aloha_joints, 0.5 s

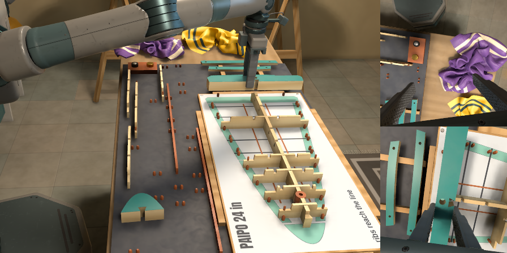R joints 108 18 -122 44 -60 85 36, 801 -261 974, 0 0 -100, -28 -96 0, 37. L joints 118 30 -99 85 -67 97 -126, 639 174 1105, 0 0 -100, 0 100 0, 128. Torso joints 619. Base. Camera 138 -1313 1620, 34 76 -56, 92 -38 4
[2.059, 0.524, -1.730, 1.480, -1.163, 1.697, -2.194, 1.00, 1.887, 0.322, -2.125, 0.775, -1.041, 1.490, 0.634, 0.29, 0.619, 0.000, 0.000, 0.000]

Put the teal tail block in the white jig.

[2.059, 0.524, -1.730, 1.480, -1.163, 1.697, -2.194, 1.00, 1.872, 0.343, -2.129, 0.824, -1.054, 1.444, 0.664, 0.21, 0.619, 0.000, 0.000, 0.000]
